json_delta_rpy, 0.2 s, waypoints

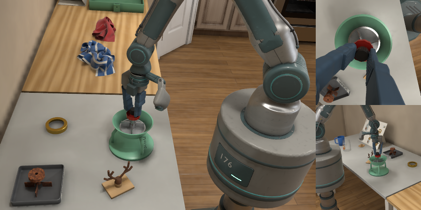R 288 -355 175, -1 0 -100, -25 97 0, 26. Base. Camera 870 352 920, -55 -57 -61, -77 63 10

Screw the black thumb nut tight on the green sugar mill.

{"arm": {"position": {"x": 7.9, "y": -0.1, "z": -0.4}, "rotation": {"roll": 0.2, "pitch": -0.9, "yaw": -31.7}, "grip": 0.00}}
